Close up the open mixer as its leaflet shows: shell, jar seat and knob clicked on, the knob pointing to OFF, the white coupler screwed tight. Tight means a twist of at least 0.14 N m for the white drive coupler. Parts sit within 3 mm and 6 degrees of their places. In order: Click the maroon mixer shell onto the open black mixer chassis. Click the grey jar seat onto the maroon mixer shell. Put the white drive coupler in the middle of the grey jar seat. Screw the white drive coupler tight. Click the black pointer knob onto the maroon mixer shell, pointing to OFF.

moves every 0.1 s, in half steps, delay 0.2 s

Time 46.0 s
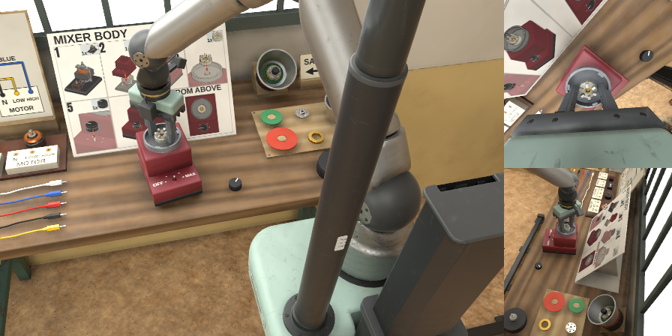C548 R455689444500600500591500457040e524578421

R500500500500394500500
R500500500500394500500
R500500500500406500500
R500500500500422500500
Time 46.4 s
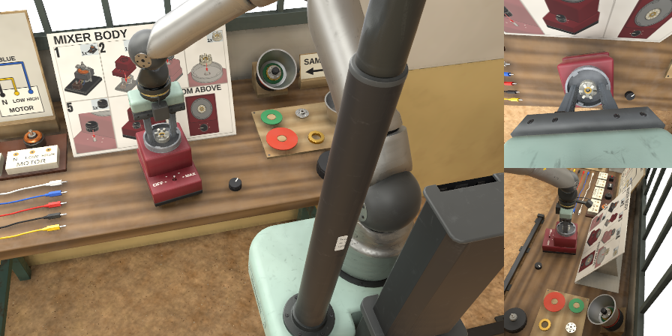C548 R455689444500600500589500545040e528580428

R498502499500454500500
hold
hold
hold
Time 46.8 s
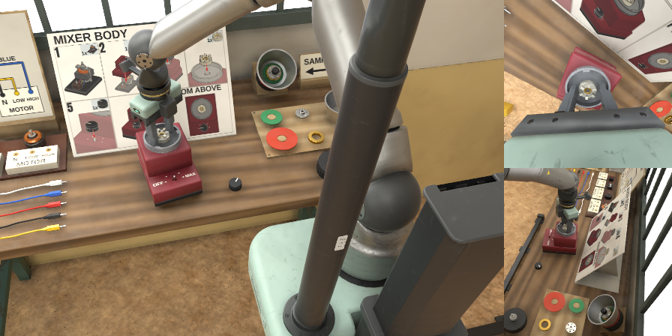C548 R455689444500600500559500581040e531583433

R500500500500504500489
R500500500500512500500
R500500500500536500500
R500500500500562500500
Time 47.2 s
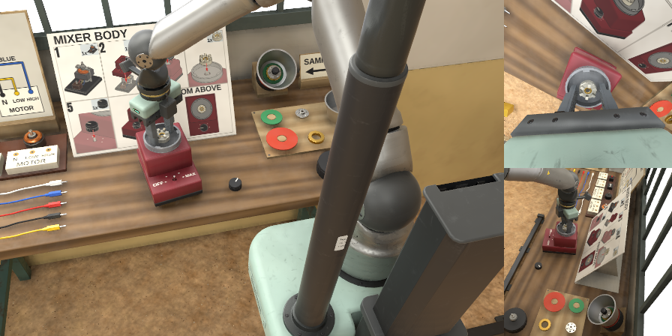C548 R455689444500600500561500579032e531583433

R500500500500584500500
R500500500500598500496
R500500500500604500500
R500500500500606500500
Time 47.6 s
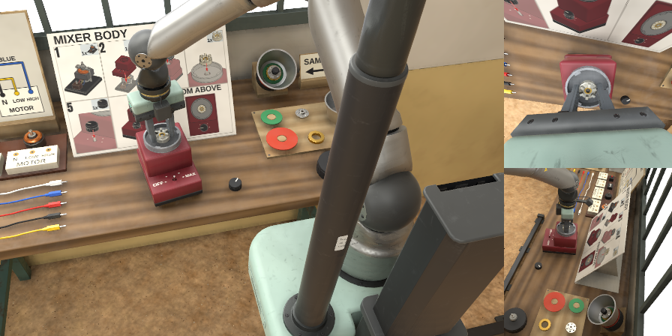C548 R455689444500600500592500539032e529581429

R500500500500606500500
R500500500500608500500
R500500500500608500500
R498500499500606500500
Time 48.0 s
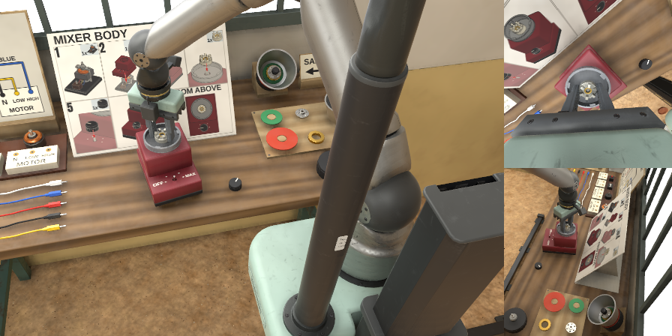C548 R455689444500600500595500470032e525578422

R498500499500604500500
R498500499500606500500
R498500499500608500500
R497500501500606500500
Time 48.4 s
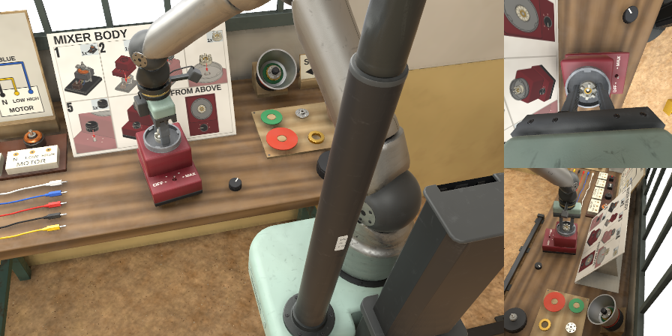C548 R455689444500600500535500406032e521576416

R497500501500606500500
R499500502500606500500
R499500502500606500500
R499500502500606500500
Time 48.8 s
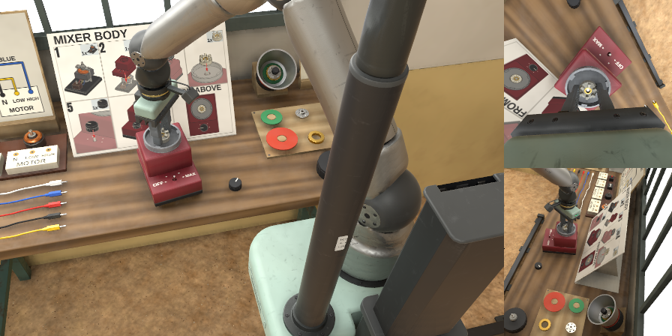C548 R455690444500600500465500406032e518575410

R499500502501608498500
R499500502501608498500
R499500502500606500500
R499500502500606500500
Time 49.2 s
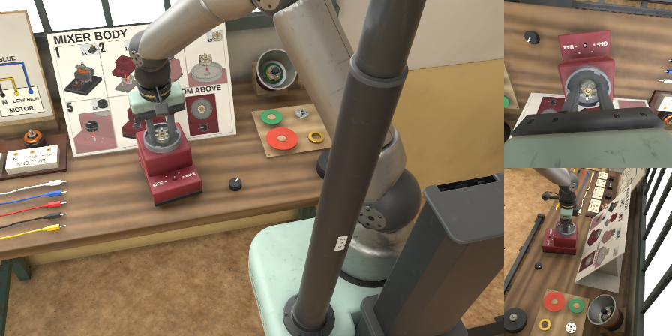C548 R455690444500600499404500471032e514575405

R499500502501606498500
R499500502501606498500e477506468
R499500502500606500500
R501500503500606500500
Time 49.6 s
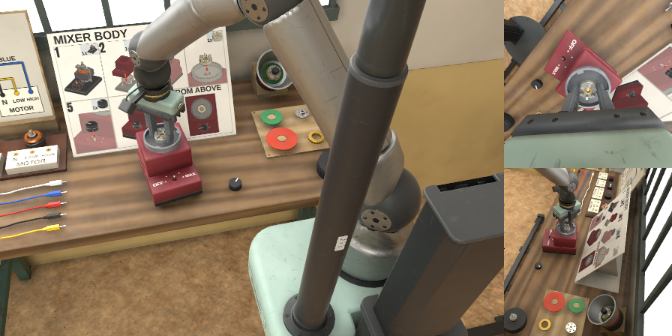C548 R455690444500600500413500549032e510575399

R501500503500606500500
R502500501500606500500
R502500501500608500500
R500500500498606499500
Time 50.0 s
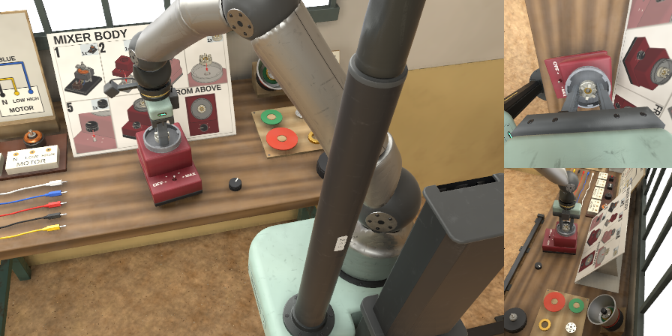C548 R455690444499600500465500594032e506576393

R500500500498594499500
R500500500500578500500
R500500500500546500500
hold
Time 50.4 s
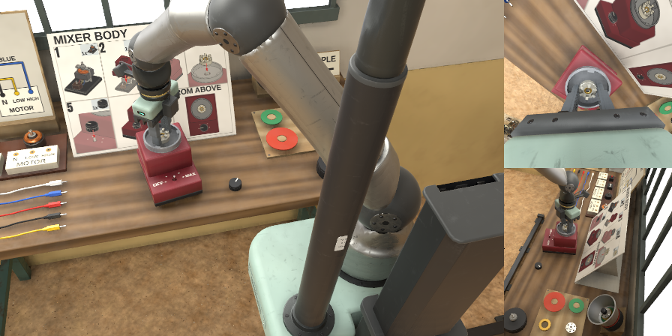C548 R455690444500600500548500588032e502578387

hold
R500500500500494500514
R500500500500486500508
R500500500500464500500
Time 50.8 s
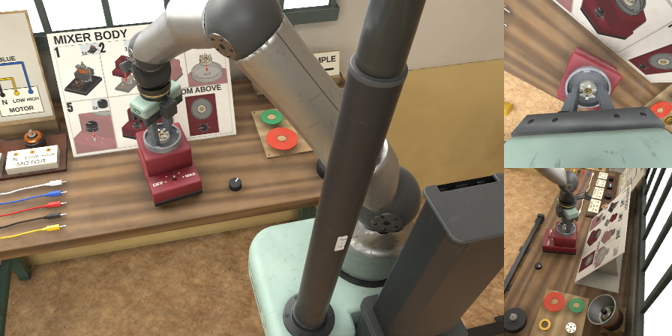C548 R455690444500600500559500581032e500579386

R500500500500442500500
R502500501500426500500
R502500501498418499500
R500500500498416499500
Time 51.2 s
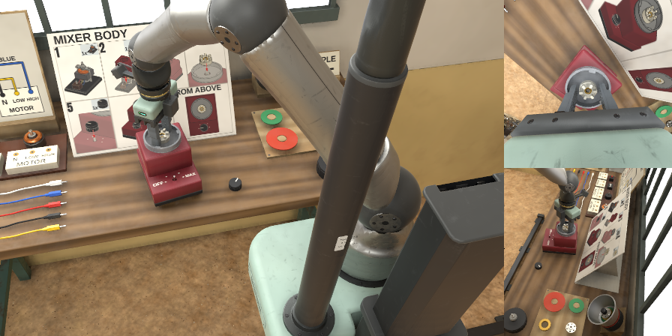C548 R455690444500600500529500596040e502578388

R500500500500416500500
R501500498500416500500
R500500500500416500500
R500500500500418500500
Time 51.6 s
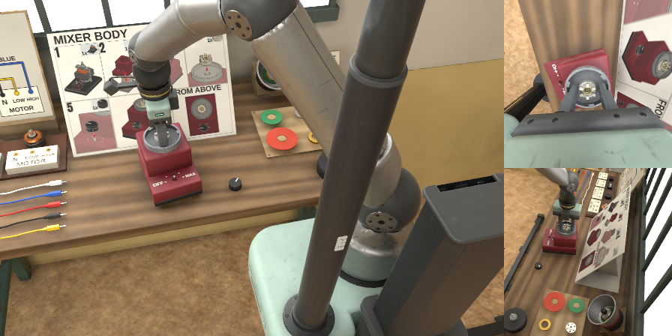C548 R455690444500600500466500594040e505577393

R500498500500426500500
R500498500500456500500
R500500500500484500500
hold
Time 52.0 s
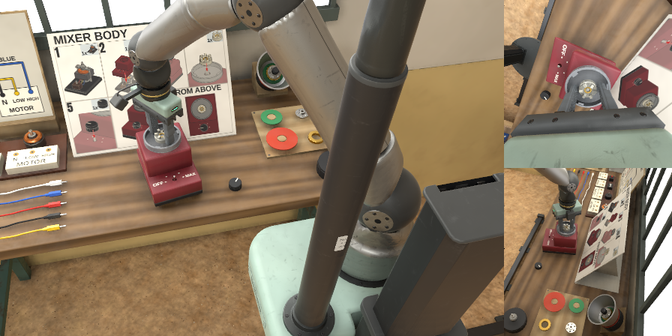C548 R455690444500600500423500564040e509576397

hold
R500500500500506500489
R500500500500516500500
R500500500500536500500
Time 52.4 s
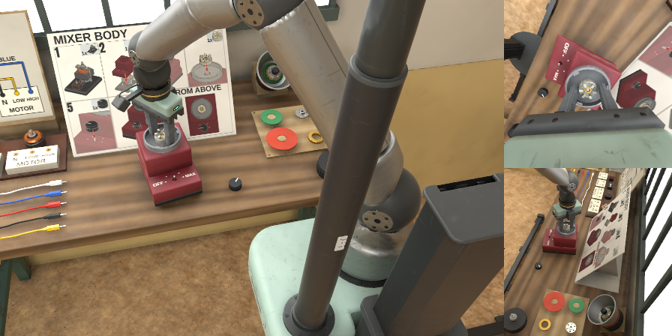C548 R455690444500600500419500558040e509575397

R500502500500556500500
R498502499500558500500
R498502499500552500495
R498502499499556502500
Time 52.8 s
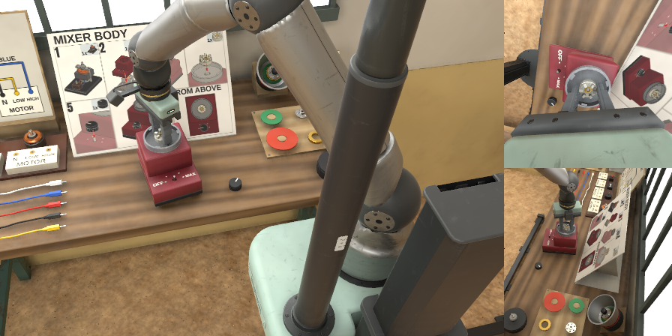C548 R455690444500600500436500577032e508576396

R500502500499562502500
R500502500500554500500
R498502499500542500500
R498502499500532500500
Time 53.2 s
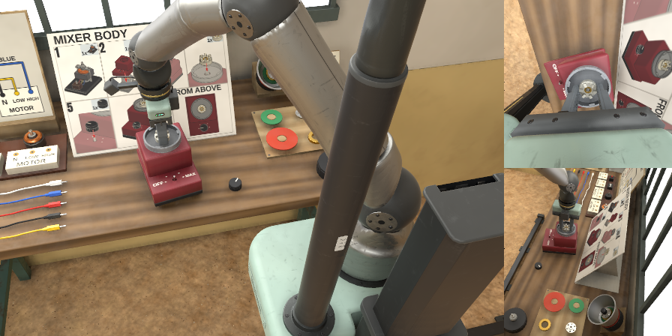C548 R455690444500600500479500598032e506576393

R498502499500522500500
R500502500500514500500
hold
hold
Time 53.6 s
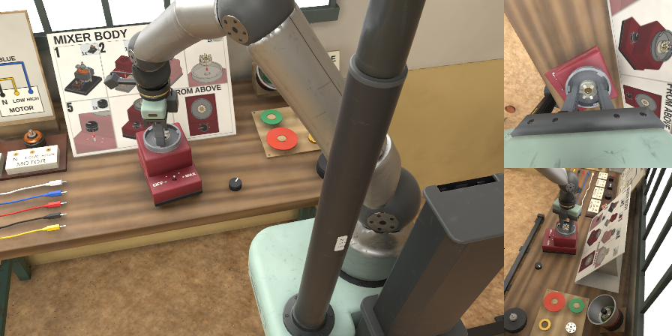C548 R455690444500600500497500600033e504577391

R502502501500502500514
R502502501500502500507
hold
hold
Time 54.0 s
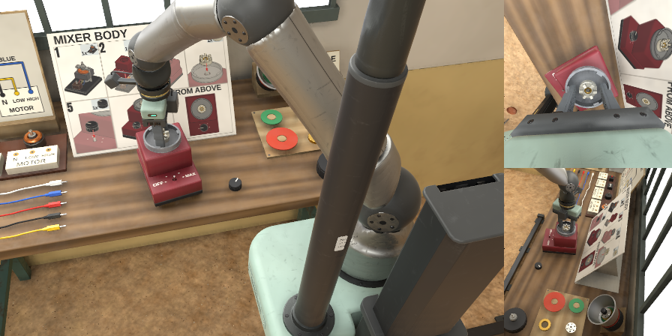C548 R455690444500600500499500600047e504577391

hold
hold
R500486500
R501470498
R512458495500502500500
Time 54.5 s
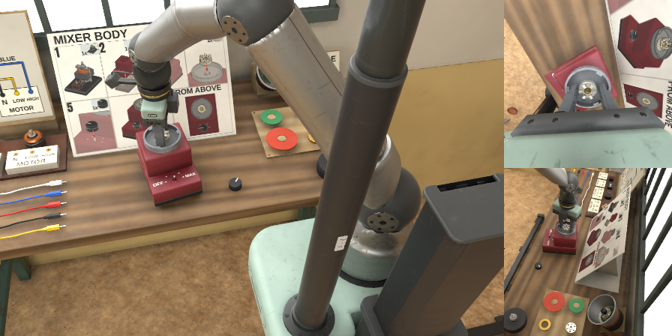C548 R455690444500600500500500600040e504577391

R526456495500504500500
R551478488500510500500
R574508481498518499507
R587532479498524499500
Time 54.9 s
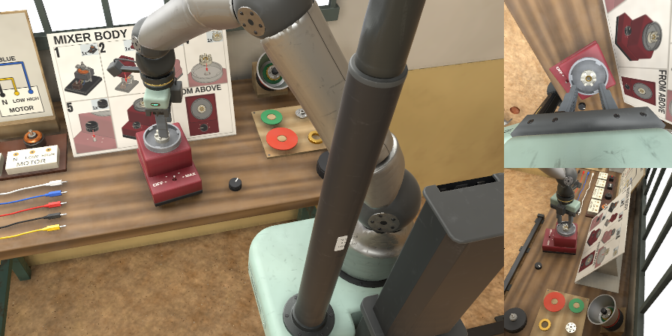C548 R459681443500600501503499600040e509573389

R587546479500526500500
R583556477500526500500
R580560478500526500500
R576566482500526500500
